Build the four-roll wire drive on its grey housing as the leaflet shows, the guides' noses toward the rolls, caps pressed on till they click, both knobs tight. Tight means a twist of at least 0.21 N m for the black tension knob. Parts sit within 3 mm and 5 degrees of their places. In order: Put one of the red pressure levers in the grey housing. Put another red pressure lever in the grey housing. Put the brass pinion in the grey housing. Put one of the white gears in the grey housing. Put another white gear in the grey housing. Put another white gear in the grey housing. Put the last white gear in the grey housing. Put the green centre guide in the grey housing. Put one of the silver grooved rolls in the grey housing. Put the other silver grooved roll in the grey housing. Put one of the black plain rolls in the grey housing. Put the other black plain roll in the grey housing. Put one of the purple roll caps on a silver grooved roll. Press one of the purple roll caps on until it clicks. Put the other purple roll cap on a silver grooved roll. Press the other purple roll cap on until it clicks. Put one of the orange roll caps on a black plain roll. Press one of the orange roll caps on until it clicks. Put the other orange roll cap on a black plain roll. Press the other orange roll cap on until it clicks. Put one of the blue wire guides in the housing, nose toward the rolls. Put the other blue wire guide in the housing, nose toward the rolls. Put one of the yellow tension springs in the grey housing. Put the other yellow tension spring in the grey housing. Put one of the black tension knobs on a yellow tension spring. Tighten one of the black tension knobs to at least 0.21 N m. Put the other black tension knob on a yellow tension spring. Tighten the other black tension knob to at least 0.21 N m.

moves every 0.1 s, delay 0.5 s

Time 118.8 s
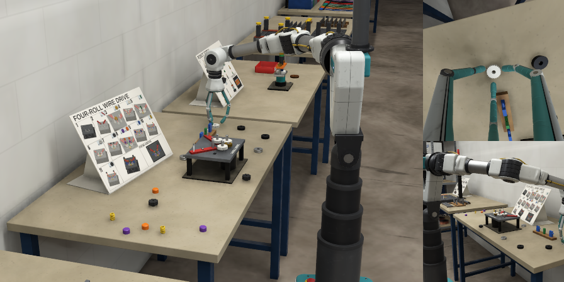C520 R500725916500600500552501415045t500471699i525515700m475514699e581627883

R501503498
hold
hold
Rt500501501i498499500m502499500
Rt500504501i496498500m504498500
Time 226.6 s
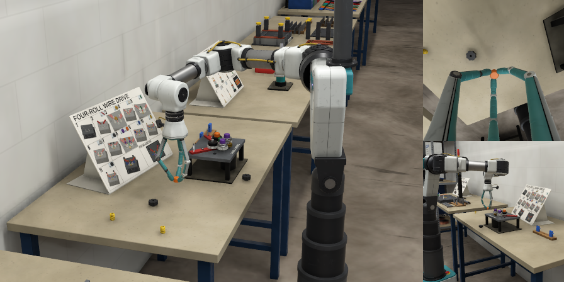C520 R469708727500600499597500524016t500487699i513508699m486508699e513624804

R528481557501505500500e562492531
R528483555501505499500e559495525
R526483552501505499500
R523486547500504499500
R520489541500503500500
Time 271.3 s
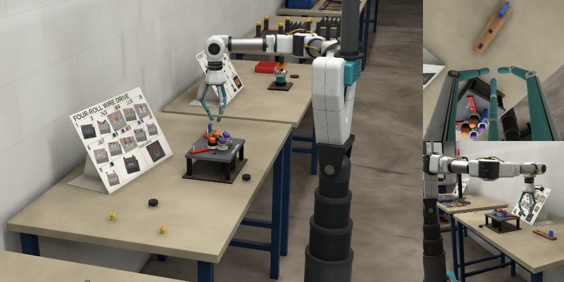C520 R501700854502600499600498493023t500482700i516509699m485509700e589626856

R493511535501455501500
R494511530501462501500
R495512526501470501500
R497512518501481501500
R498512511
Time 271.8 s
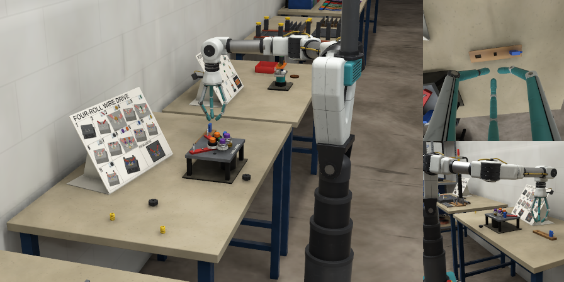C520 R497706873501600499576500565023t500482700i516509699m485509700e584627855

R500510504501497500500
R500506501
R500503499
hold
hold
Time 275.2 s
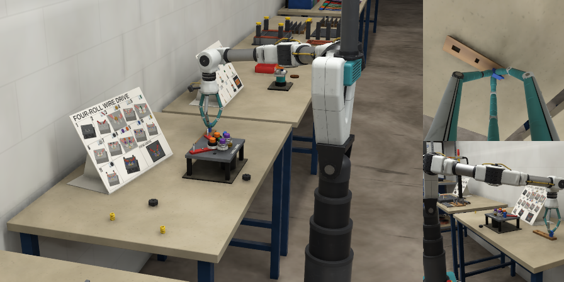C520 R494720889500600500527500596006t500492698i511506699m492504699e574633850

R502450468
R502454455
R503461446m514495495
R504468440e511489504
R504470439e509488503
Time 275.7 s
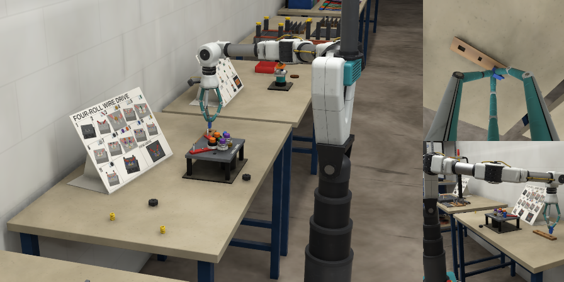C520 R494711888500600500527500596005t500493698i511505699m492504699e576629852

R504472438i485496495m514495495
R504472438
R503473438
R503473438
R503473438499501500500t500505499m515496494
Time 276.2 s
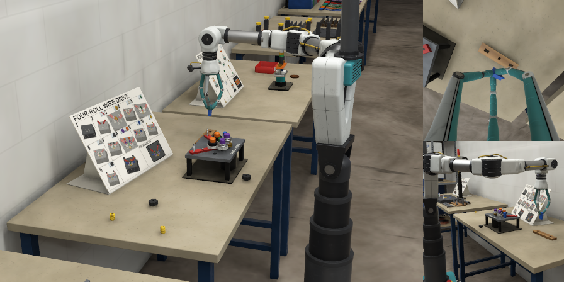C520 R495692868500600501527499596005t500493698i510505699m493504699e584622855

R504474438
R504477436
R504482436
R503487434
R503493434
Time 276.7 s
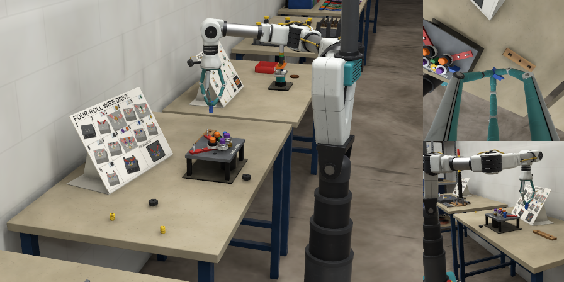C520 R496680841500600501527499596005t500494698i510506699m492504699e583618855

R504497433e473496487
R504501433e471498485
R504509435t500503498i485496494m515496494
R504520441
R503534455t500503499
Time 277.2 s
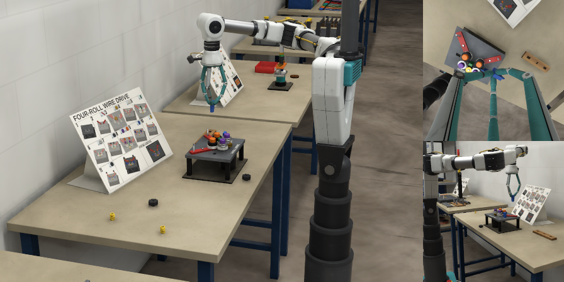C520 R497671812500600500528500596005t500494698i510506699m492504699e575615852

R502542469
R502544483
R501539493
R501531498
R501523499m515497494
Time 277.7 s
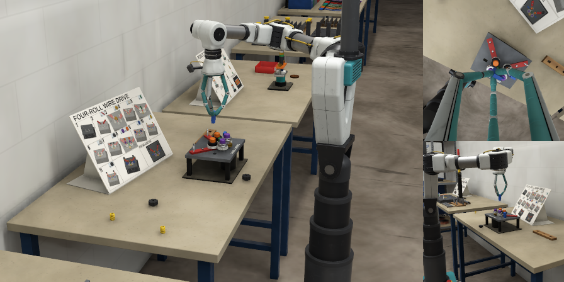C520 R499674783500600500528500596005t500494698i510506699m493504699e561615845

R501515498
R501509499t500503499
R500504499
hold
hold
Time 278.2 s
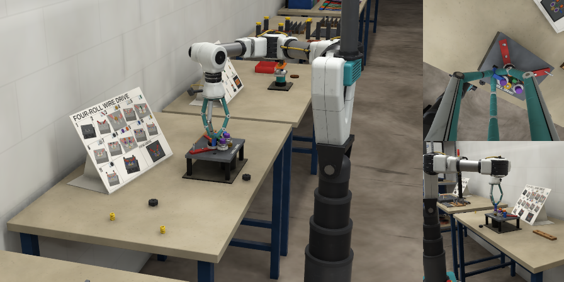C520 R499692776500600500528500596005t500493698i510506699m493504699e557624842

Ri484497494
Rt500502499
hold
Rt500502500
hold
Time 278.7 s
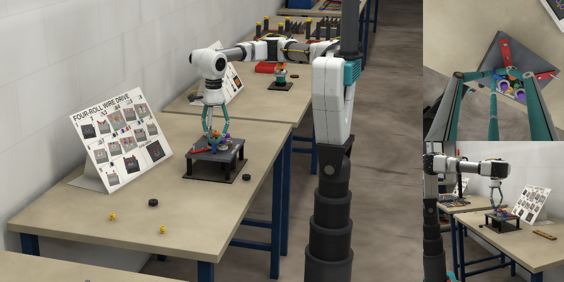C520 R499697776500600500528500596005t500493698i510506699m492504699e558627842

hold
R501500498502500499500
R501501497503499498500
R500501496504498498500
R500501496504498497500
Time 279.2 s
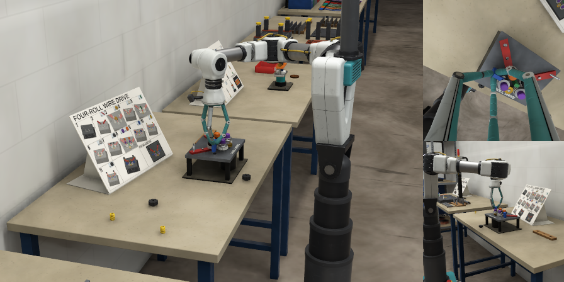C520 R499697776500600500528500596005t500493698i510506699m492504699e558627842

R500501496505498497500
R501501497504498498500
R501500497503498499500
hold
hold
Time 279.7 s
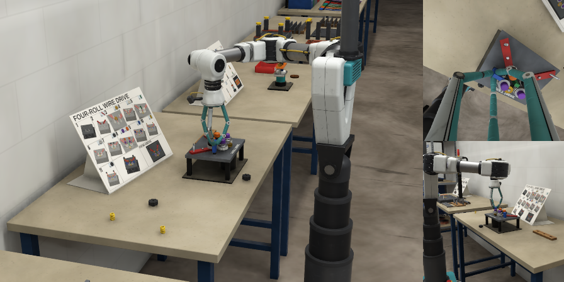C520 R499698775502600503527497596005t500493699i510506699m492504699e555626841

R500499499
hold
hold
hold
hold
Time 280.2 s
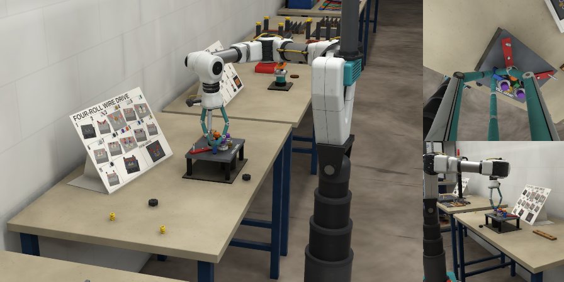C520 R499698775505600508524491597005t500493699i510506699m492504699e552626838

R500499499498500500500
R500500499497500500500
R500502499
R501504499
R501505499
R501505499
R500505499
R500504498
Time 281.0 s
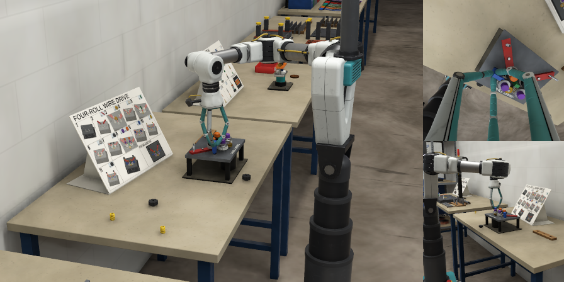C520 R499698775504600505524494597005t500493699i510506699m492504699e553626838

hold
hold
hold
R501501499t500501500i492498498m508499498
Rt500499500i500500501m500500501
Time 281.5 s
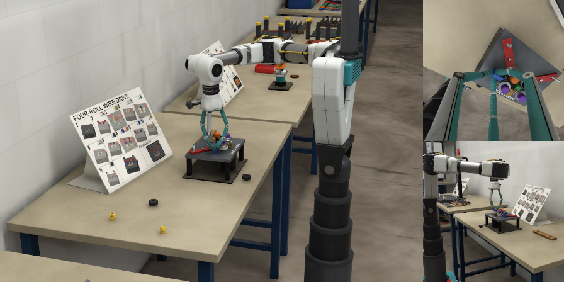C520 R499701775505600505524494597005t500493699i510506699m492504699e553627839

Ri501500500m499500500
R500500499t500498500i501501500m499501500
R500499499t500498500i501501499m499501499
Rt500497500i502502500m498502500
R501497498
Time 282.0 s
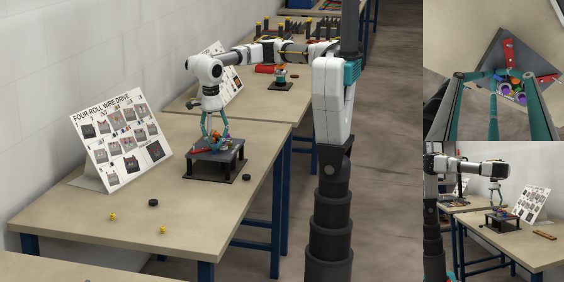C520 R499701775504600505524494597006t500493699i510506699m492505699e553628839

R501496498t500497500m498501500
R500494499t500497500i500499500
R500490499i499499500m499501500
R500482499t500498500
R501475499
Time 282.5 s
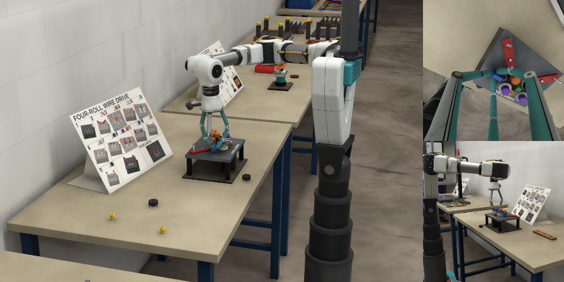C520 R499702775505600505524494597012t500490699i513508699m489506699e553628839

R501473499t500499501i500500501
R501476498
R500482498
R500487498
hold
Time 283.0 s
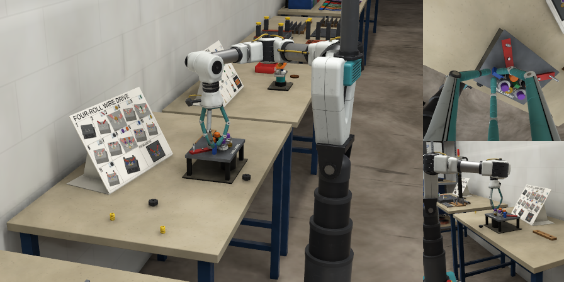C520 R499697775504600505524494597016t500486699i513507699m488507699e553626839

R501497499
hold
hold
hold
hold
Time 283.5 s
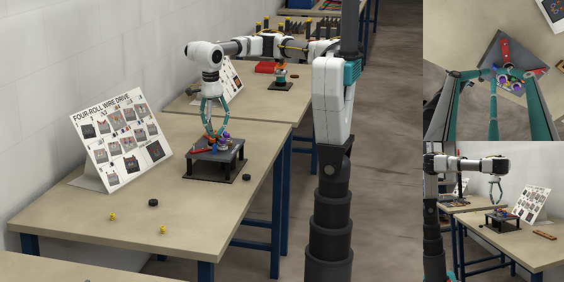C520 R499689775504600505524494597017t500485700i513507700m488507699e553622839

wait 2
B500502503
B499508513
R500500498 B498516527
B498525540
B497532552
B495537561
B494540568
B494542572
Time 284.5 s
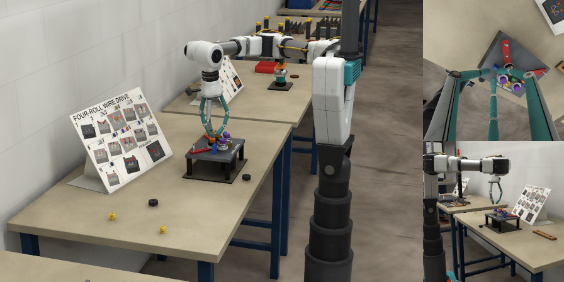C520 R498688773504600505522495597017t500485700i513507700m488507699e550622837

B494542572
R501499501 B494540570
B495537565
B496533556
B497527545
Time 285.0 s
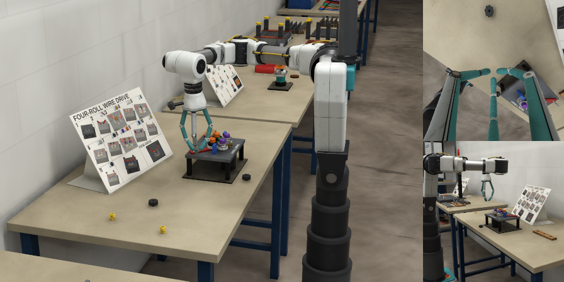C520 R484689733503600506502494600017t500485700i513507700m488507699e521622806

B498519533
B499511520
hold
hold
hold
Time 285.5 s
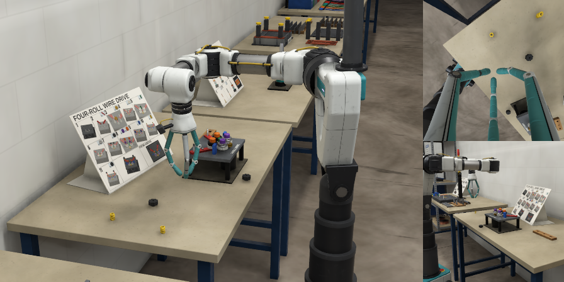C520 R477689682502600507477494597017t500485700i513507700m488507699e496622764

hold
hold
hold
hold
hold
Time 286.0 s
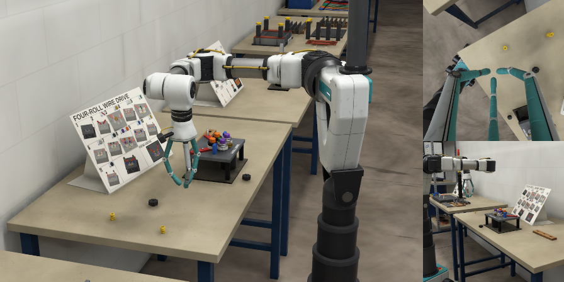C520 R478689669501600507470494595017t500485700i513507700m488507699e491622753

hold
hold
R499499499500502500500t500496500i503502500m496502500
R495502499499505500500
R489512500499510500500
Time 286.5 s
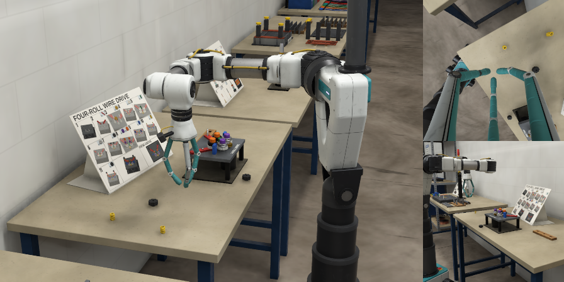C520 R478689670501600507470494595017t500485700i513507700m488507699e491622752

R484525501498515501500
R479537501498520501500
R476544500497523502500
R476546500497524502500
R478544500497523502500
R482539501498519502500
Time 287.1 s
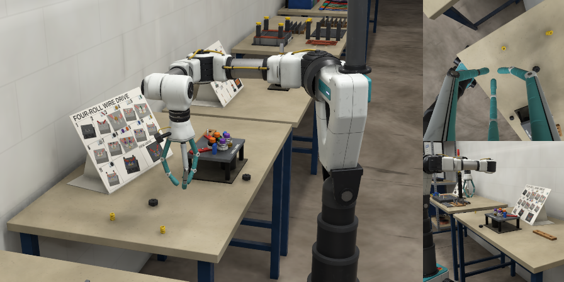C520 R476690670502600506476495597024t500481700i516509700m484509699e491623752

R485533500499514502500
R490525500499508502500
R494518499
R498511500
R500507499
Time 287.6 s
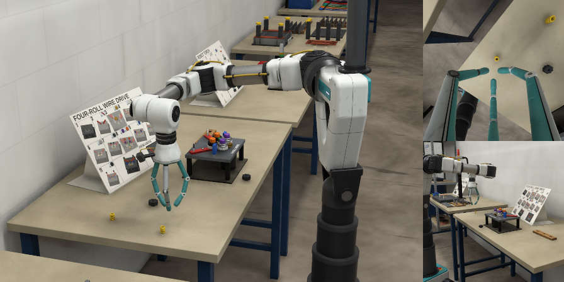C520 R465709670502600501510499599024t500481700i516509700m484509699e492633753

R501503499500500500500
R501501499
hold
hold
hold
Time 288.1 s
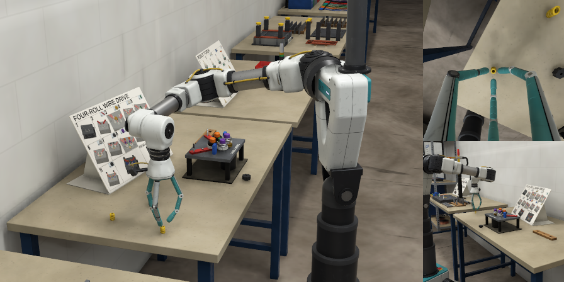C520 R460721670500600500523500597024t500481700i516509700m484509699e493638752

R501502499
R502506499
R502510499
R501510499
R501508499
R501505500
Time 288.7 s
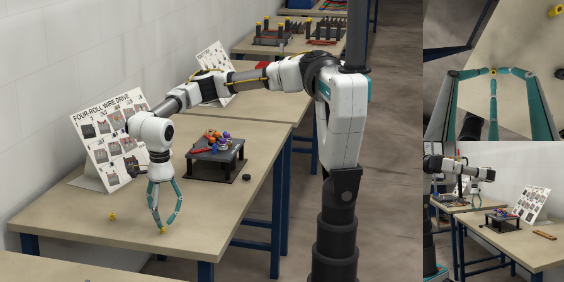C520 R460722670500600500523500597024t500481700i516509700m484509699e493639752

hold
hold
R501500499
hold
R501499499
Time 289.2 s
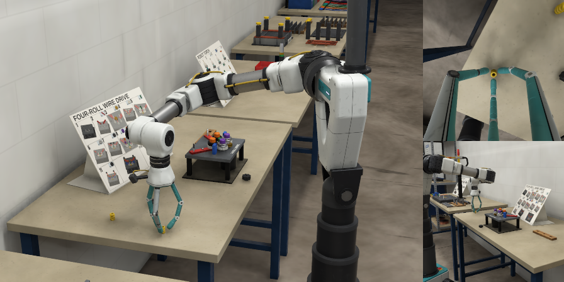C520 R461726670500600500523500597024t500481700i516509700m484509699e493641752

Rt500504500i497498500m502499500
Rt500506500i495497500m504498500
Rt500506500i495497500m504498500
Rt500506500i495497500m504498500
Rt500506499i495497499m504498500
Rt500502499i498498499m501499500
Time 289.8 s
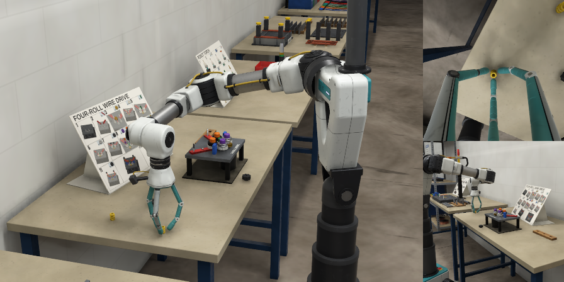C520 R461727670500600500523500597024t500481700i516509700m484509699e494641752

Rt500505498i492495497m507496497
Rt500509497i487492495m512493495
R501498499t500512496i485491493m514491494
R501492501
R502485504500501500500
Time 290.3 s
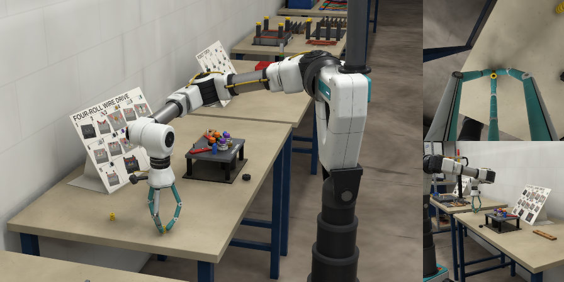C520 R461727670500600500523500597012t500489700i511507700m488508700e494641752

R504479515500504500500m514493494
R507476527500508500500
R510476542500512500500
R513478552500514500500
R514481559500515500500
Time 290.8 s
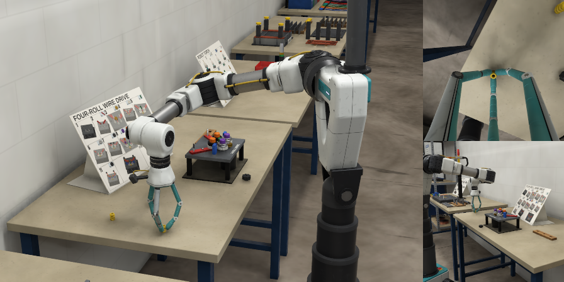C520 R461725671500600500523500597010t500489700i509506699m488506699e494641752

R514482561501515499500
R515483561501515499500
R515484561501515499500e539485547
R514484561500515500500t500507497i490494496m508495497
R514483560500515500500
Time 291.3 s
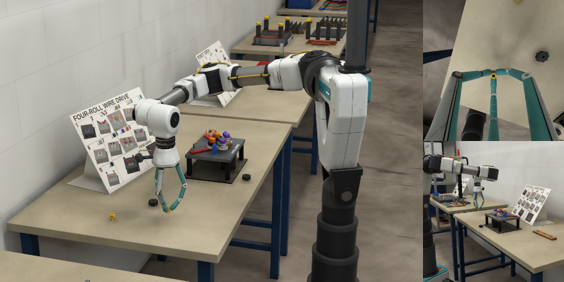C520 R464716687500600499538501593010t500489699i509506699m489507699e499636766

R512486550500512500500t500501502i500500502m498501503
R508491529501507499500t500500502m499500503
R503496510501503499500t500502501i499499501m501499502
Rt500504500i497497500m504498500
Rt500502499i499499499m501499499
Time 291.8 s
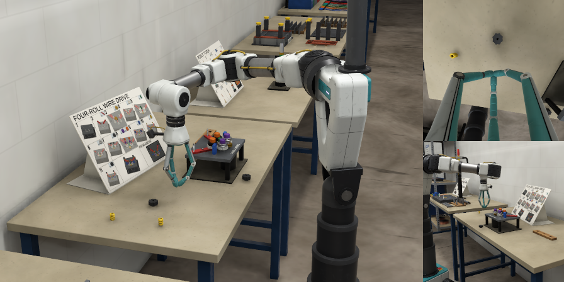C520 R470709715500600499559501581000t500495698i504503697m495503697e516630788

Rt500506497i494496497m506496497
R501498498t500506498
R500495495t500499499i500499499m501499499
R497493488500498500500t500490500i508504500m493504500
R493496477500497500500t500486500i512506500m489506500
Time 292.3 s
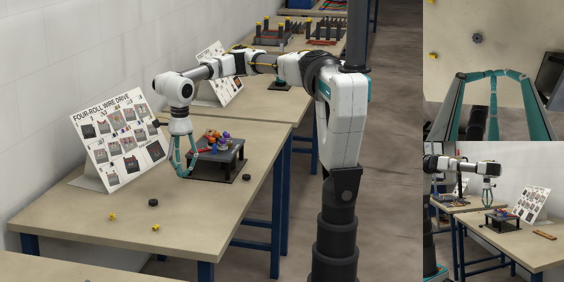C520 R472706726500600500565500576000t500495700i505504700m494504700e526627796

R489502466500495500500t500488501m490506501
R486508456500494500500t500495500
R484511449500493500500m498501500
R483512446500492501500
R483513445500492501500
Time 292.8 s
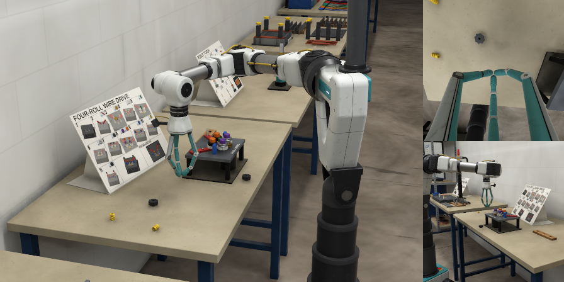C520 R472705723500600500565500576010t500488699i510506699m491506699e524627795

R483513445500492501500
R484513446500493501500
R484513449500493501500
R485512454500494501500e479506460
R488511460500495501500
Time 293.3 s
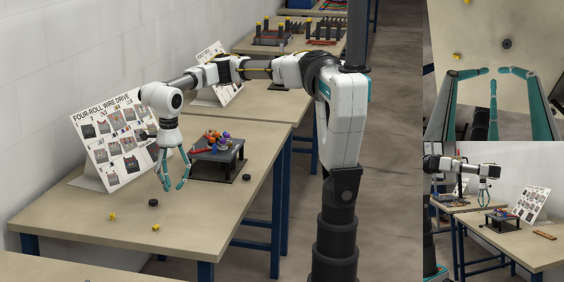C520 R464709703501600500556500583026t500480699i517510699m483510699e510631781

R490510468500496501500
R494510477
R496509486
R499507493
R500505498
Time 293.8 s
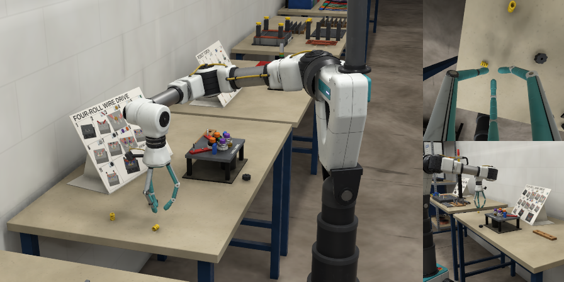C520 R456716680501600500547499588026t500480699i517510699m483510699e496636761

R501503499
hold
hold
hold
hold
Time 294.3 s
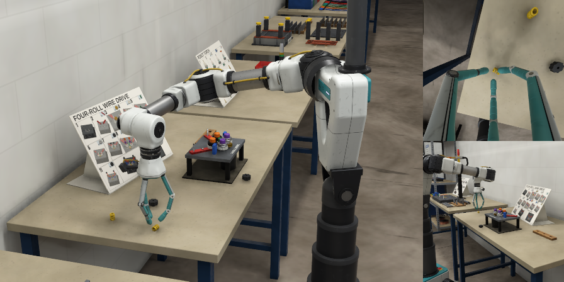C520 R454720672500600500545500589026t500480699i517510699m483510699e493638751

R501500499
R500502499
R500505499500499500500
R501506499
R501509499
R501511499
R501512500
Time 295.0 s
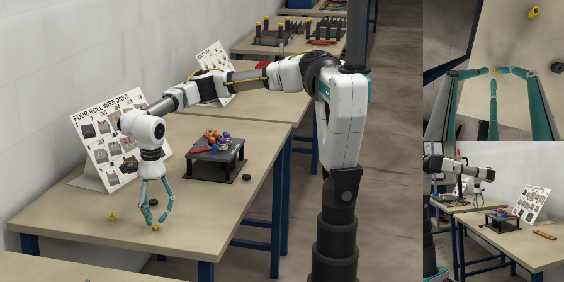C520 R453721672500600500545500589026t500480699i517510699m483510699e493639751

R501510500
R501507499
R501505499
hold
hold
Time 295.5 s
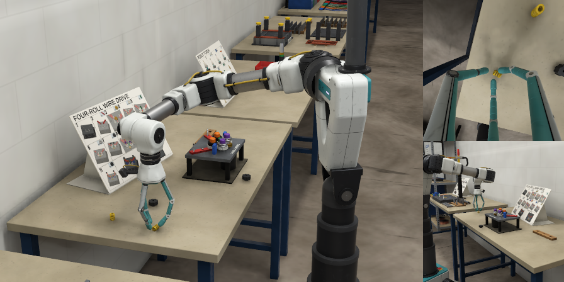C520 R453725672500600500544500590026t500480699i517510699m483510699e493640751

hold
Rt500503500i498499500m502499500
Rt500505500i496498500m504498500
Rt500505500m504498500
Rt500504500i496498500m504498500
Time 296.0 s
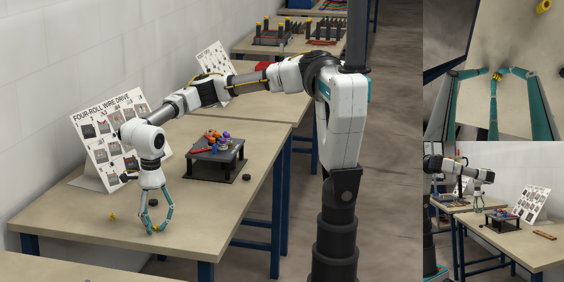C520 R453729672500600500544500590026t500480699i517510699m483510699e493642750

Rt500507498i492495497m509495497
Rt500513495i483490493m518490493
R501498499t500514494i479489491m521489491
R501493499t500494503i499503502m500502501
R501487499t500491504i499505502m500503501
R502478499499500500500t500491503m501504501
